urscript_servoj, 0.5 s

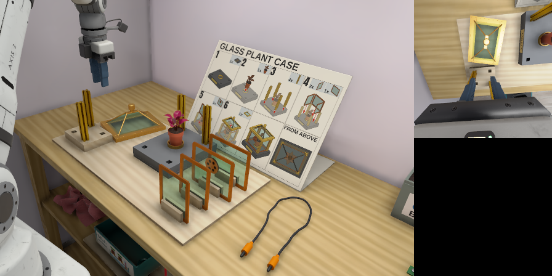R joints -34 40 76 -1 64 44, 586 355 191, 0 -1 -100, -16 -99 1, 34. Torso joints 449. Camera -45 -438 563, 73 47 -50, 56 -83 4
servoj([-0.5964, 0.6958, 1.3288, -0.0092, 1.1169, 0.7622])
rq_move(176)
set_torso([0.449])

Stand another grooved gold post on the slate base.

servoj([-0.6704, 0.7197, 1.3145, -0.0048, 1.1072, 0.8337])
